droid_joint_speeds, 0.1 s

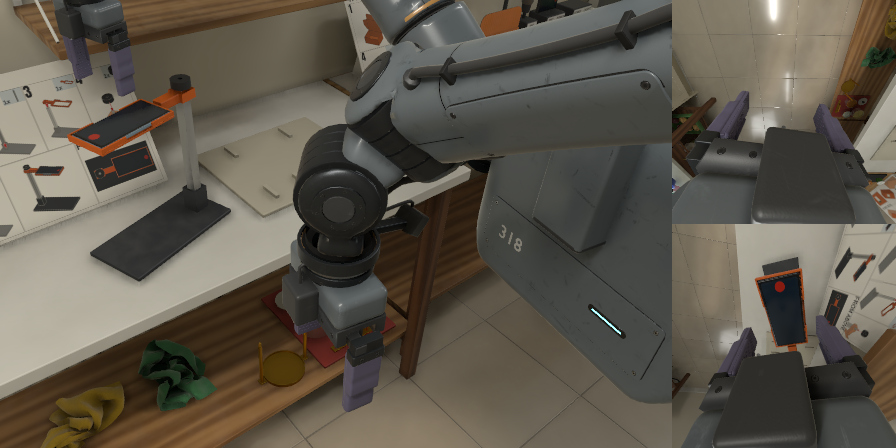R joints -20 134 -8 73 -70 48 57, 404 -661 360, -1 -1 -100, 50 -87 0, 86. L joints 144 -1 -114 116 -42 38 -147, 315 -58 304, 0 0 -100, 0 -100 0, 94. Torso joints 512. Base. Camera 511 275 771, -39 -68 -62, -88 47 5

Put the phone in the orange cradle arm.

done
